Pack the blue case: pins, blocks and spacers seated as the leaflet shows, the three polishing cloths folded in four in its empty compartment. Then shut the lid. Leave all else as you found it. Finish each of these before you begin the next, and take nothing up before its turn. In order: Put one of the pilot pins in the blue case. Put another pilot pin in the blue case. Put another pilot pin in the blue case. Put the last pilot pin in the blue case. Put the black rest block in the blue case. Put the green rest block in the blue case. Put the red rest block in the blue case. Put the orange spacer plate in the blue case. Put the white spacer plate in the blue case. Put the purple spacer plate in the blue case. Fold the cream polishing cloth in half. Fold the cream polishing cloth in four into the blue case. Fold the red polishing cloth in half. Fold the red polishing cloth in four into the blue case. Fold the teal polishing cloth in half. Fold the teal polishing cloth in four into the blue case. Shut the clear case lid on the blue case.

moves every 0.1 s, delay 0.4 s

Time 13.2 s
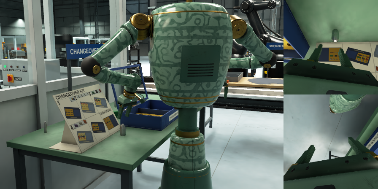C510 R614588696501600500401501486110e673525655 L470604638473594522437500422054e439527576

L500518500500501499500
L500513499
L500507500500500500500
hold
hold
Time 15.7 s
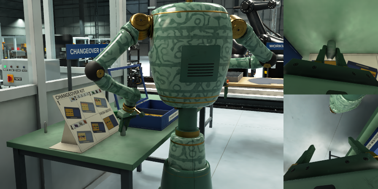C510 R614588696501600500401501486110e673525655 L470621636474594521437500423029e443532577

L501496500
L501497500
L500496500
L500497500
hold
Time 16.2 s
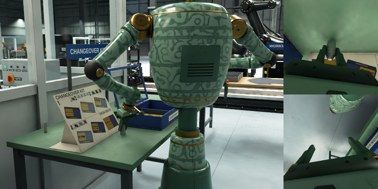C510 R614588696501600500401501486110e673525655 L469620636474594521437500423029e443532577

hold
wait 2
L500495500
L500490500
L500485501
L500482501e493493501
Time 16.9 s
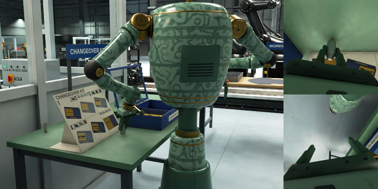C510 R614588696501600500401501486110e673525655 L469619636474594521437500423029e443531576

L500479504
L502478508
L503479513
L505482516
L506485519
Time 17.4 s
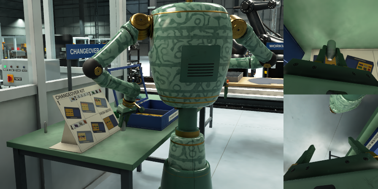C510 R614588696501600500401501486110e673525655 L469613636474594521437500423029e441529576

L507487521
L507489521e508515512
L508490521
L507490522
L507490522
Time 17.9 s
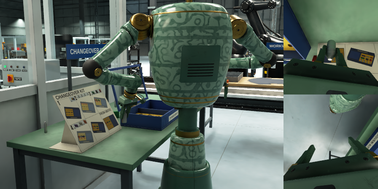C510 R614588696501600500401501486110e673525655 L471604643474594521437500423029e441531578

L508491522
L508492523
L508493523
L508494523e512513519
L507495523e511512521
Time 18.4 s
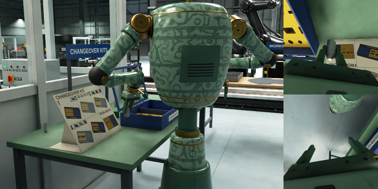C510 R614588696501600500401501486110e673525655 L475598655474594521437500423029e447540585

L507496523
L507497523
L508498524
L508499523
L507499523
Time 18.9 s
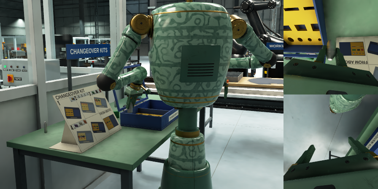C510 R614588696501600500401501486110e673525655 L479595667474594521437500423029e454548595

L507498523
L507498523
L508498523e508503522
L508499523
L507499523
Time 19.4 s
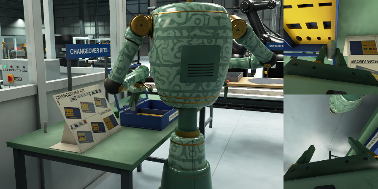C510 R614588696501600500401501486110e673525655 L483595680474594521437500423029e462554606

L507498523
L508498523
L508499523
L507499523
L507498523501500500500
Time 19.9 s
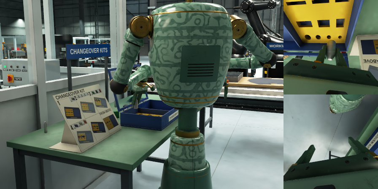C510 R614588696501600500401501486110e673525655 L486595692474594521437499423029e468555618

L507498523
L507499523e505494523
L507502523
L506505522
L505509520
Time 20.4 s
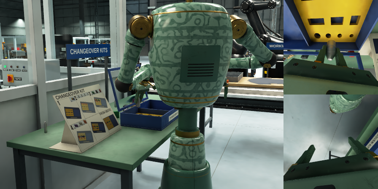C510 R614588696501600500401501486110e673525655 L490595706474594521437500423029e473555629

L503513517
L502517512
L500520508
L499520505
L499518504
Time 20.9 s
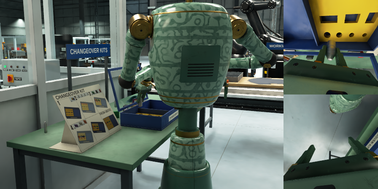C510 R614588696501600500401501486110e673525655 L493598718473594521437500423029e477552641

L499513503
L499509502
hold
hold
hold
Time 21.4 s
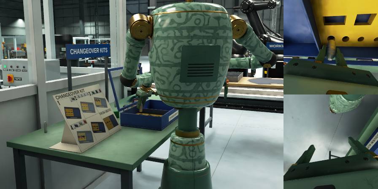C510 R614588696501600500401501486110e673525655 L494609723474594521437500423029e478550645

hold
L500500499
L501501499
L501503499
L501503499
L501503499
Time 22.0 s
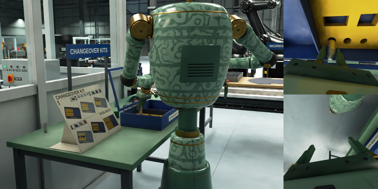C510 R614588696501600500401501486110e673525655 L493611724474594522436500423029e478549646

L500503499
L500504499
L500504500
L500504500
L500504500
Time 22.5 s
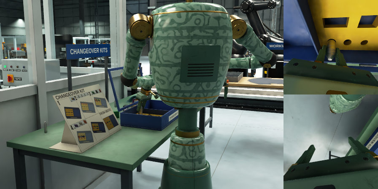C510 R614588696501600500401501486110e673525655 L494613723474594522437500423029e479550646

L500504499
L501504499
L500504499
L500503500
L500502500
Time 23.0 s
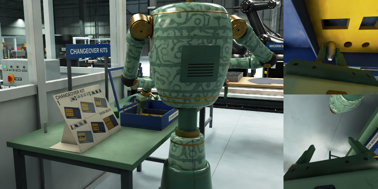C510 R614588696501600500401501486110e673525655 L494616723474594522437500423029e479549646

hold
hold
hold
L500500500500500500515
hold
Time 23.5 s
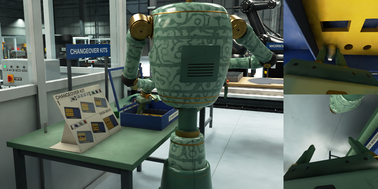C510 R614588696501600500401501486110e673525655 L494619723474594522436500423029e480549647

hold
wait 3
L500493499e495499500
L500484499500501500500
L500475498500503500500
L501469496500505501500
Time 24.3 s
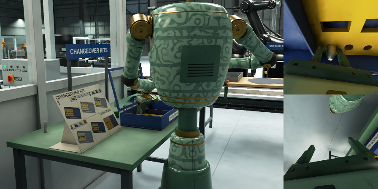C510 R614588696501600500401501486110e673525655 L494619723474594522436500423044e480549647

L500464493501508501500
L499460492501511502500
L497460491501514502500e482499490
L497462490501516502500e480497491
L497466490502516502500e480497490
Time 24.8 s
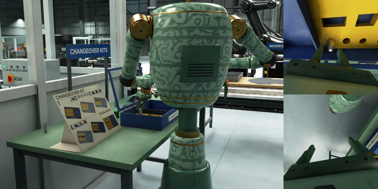C510 R614588696501600500401501486110e673526655 L494609723474594523433500426044e477550645

L497469490502516502500e481496491
L498474491501515501500
L498478492501513501500
L498484494501510501500
L498489496501507501500
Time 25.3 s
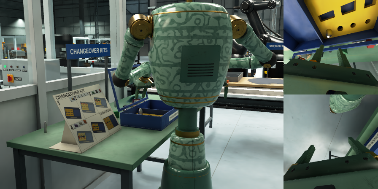C510 R614588696501600500401501486110e673525655 L493590718478592532418500443044e467550638

L499494498
hold
hold
hold
hold
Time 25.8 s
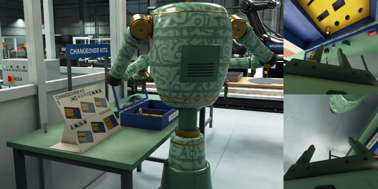C510 R614588696501600500401501486110e673525655 L492578714484591539407500464044e460547635

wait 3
R500502500 L500503500e502504498
R500509500e503502505 L500509500e510516495
R500517499e504506509 L500517499e517529492
R500523500e503512508 L500523500e521535491
R500526500e502516506 L500527500500500500500e524536490
R501523500e502516505 L500524500e525534491
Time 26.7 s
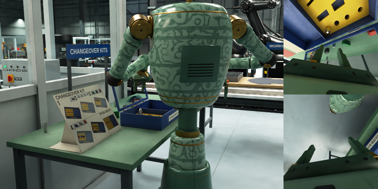C510 R614589696501600500401501486110e673526655 L492579714484591540407500464044e460548635

R500520499e502515505 L501520499e528533492
R500515499e503513506 L501514500e534532494
R500507500e503507505 Le537524495
Le526511496
hold
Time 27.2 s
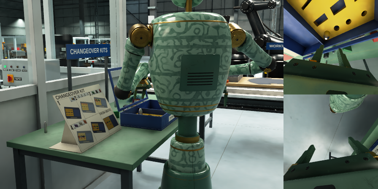C510 R615602696501600500401501486110e674532659 L491591714485591539407500465044e471565630

L500500499500500500500
hold
hold
Le482497503
Le462491507
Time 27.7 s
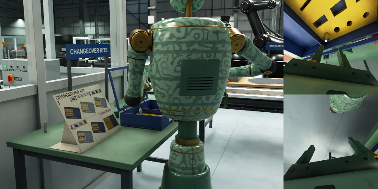C510 R614604696501600500401501486110e675535660 L492594714485591539407500464044e485575628

Le453485511
Le453481514
L499500500e454477516
Le457474517
Le461471519
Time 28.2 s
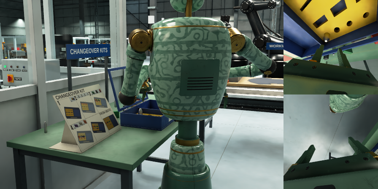C510 R614604696501600500401501486110e675535660 L492594714484591539407499465044e477573630

L499500499e465468520
Le469466520
Le474465520
Le478466520
L499500499e486476514
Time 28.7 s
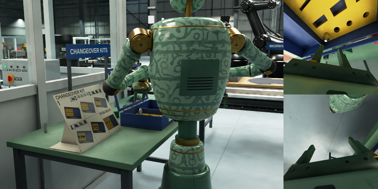C510 R614605696501600500401501486110e675535660 L492594714484590540406499465044e455561638

Le494489506
hold
L500499500
hold
L499499499
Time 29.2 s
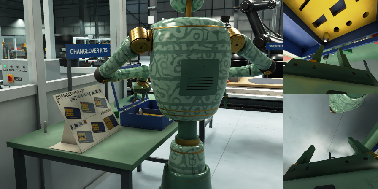C510 R614605696501600500401501486110e675535660 L492594714485591540406499465044e442545648

L498495494498501499500
L496491488497503499500
L494486481495504498500
L491483476493505498500
L487479472492504498500
L484477469491503498500
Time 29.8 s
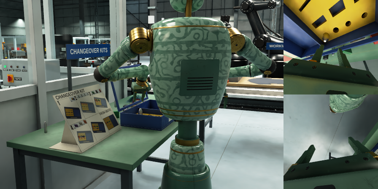C510 R614605696501600500401501486110e675535660 L491593713486591538406500465044e441543647

L482476469491501497500
L480476471492500498500
L478476473493498498500
L476476474494495498500
L474476475495493498500
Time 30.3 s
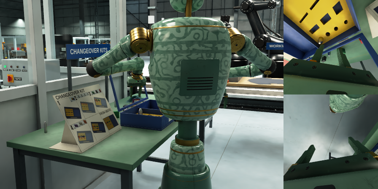C510 R614605696501600500401501486110e675535660 L486584700492596528404500473044e432535641

L472476477495491499500
L471476480496490499500
L470476481497488499500
L468477482497486499500
L467478483498485499500
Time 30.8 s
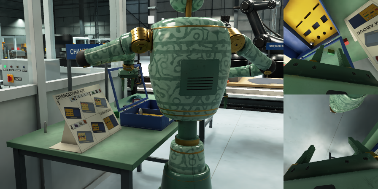C510 R614605696501600500401501486110e675535660 L474571685494598517406501467044e421520629

L466480485499484499500
L464482486499484500500
L464485486498484500500
L464489487498484499500
L464493490499484499500
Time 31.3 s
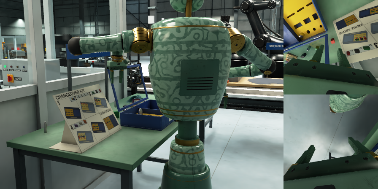C510 R614605696501600500401501486110e675535660 L457559675493599511415500447044e416503612

L463497491499483500500
L463502493499483500500
L464507495500484500500
L464513497500484500500
L463518499500484500500
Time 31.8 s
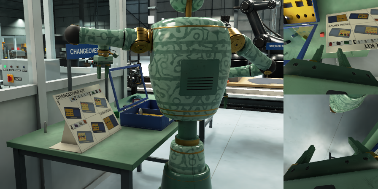C510 R614605696501600500401501486110e675535660 L438552669492599507435500424044e418491597

L464521500500485501500
L465522500500486502500
L465522499500487502500
L464521497501487502500
L463520495501488503500
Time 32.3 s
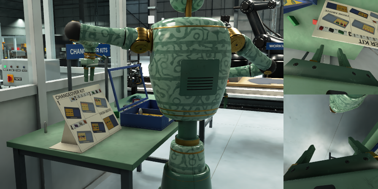C510 R614604696501600500401501486110e675535660 L418557666492600503461500408044e419488593

L463519493501490505500
L463518491501491506500
L463517489501491506500
L463516487501492507500
L463515485500494508500
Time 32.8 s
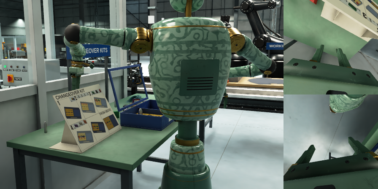C510 R614605696501600500401501486110e675535660 L401567666489599501483500401044e418491597

L464516484500495509500
L465518484500495509500
L467522484500496508500
L471526487500496507500
L476531489500497506500
